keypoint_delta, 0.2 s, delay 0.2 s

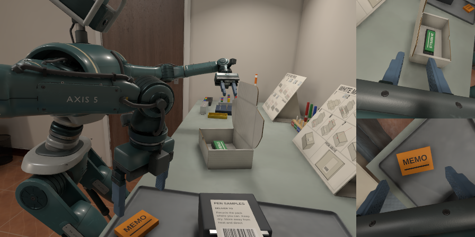R -72 268 386, -13 99 10, 63 0 78, 99. L 240 156 1008, 2 57 -82, -100 -2 -4, 40. Base. Camera 1165, 0 27 96, 100 -1 0

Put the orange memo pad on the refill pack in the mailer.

R494541504504500503496500496 L500500500 B500500500
